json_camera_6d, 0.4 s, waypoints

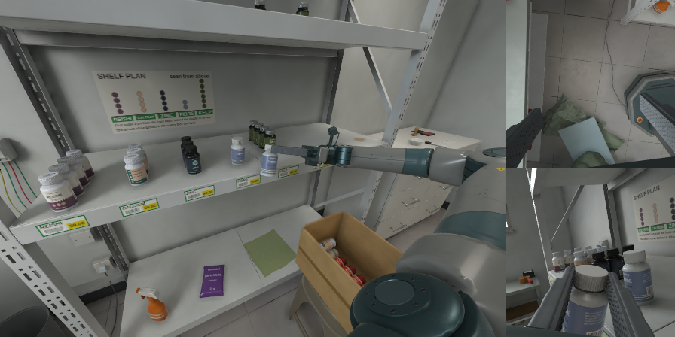R 72 -68 646, -99 -10 -6, -4 -16 99, 42. L -711 48 -89, 0 89 46, 76 -30 57, 128. Base. Head -40 28. Camera 1107, 0 -89 -46
{"right": {"position": [0.072, -0.068, 0.646], "rotation": [0.104, -0.982, -0.160, -0.043, -0.165, 0.985], "gripper": 0.042}, "left": {"position": [-0.711, 0.048, -0.089], "rotation": [-0.644, -0.354, 0.678, 0.765, -0.298, 0.572], "gripper": 0.128}, "base": [0.000, 0.000, 0.000], "head": [-0.700, 0.480]}

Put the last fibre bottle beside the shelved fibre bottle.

{"right": {"position": [-0.013, -0.099, 0.656], "rotation": [0.019, -0.900, -0.434, -0.100, -0.434, 0.895], "gripper": 0.032}, "left": {"position": [-0.711, 0.047, -0.089], "rotation": [-0.645, -0.355, 0.677, 0.765, -0.299, 0.571], "gripper": 0.128}, "base": [0.000, 0.001, 0.000], "head": [-0.699, 0.480]}
